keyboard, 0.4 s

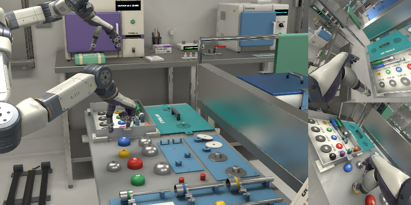R -116 437 1176, -6 100 7, 73 0 68, 37, tips 15 11 124, 15 82 126, 6 44 74, -10 41 64, -22 40 57. L -203 232 1551, 0 100 0, -88 0 -47, 96, tips 15 12 123, 21 -106 124, 4 -106 125, -13 -107 122, -28 -104 102. Base. Camera 526, 0 29 96, 100 1 0

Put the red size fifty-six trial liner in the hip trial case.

R> d37 f11 s83 k3 q4 l3 thumb 1 1 0 ring 0 -1 1 little 1 0 2
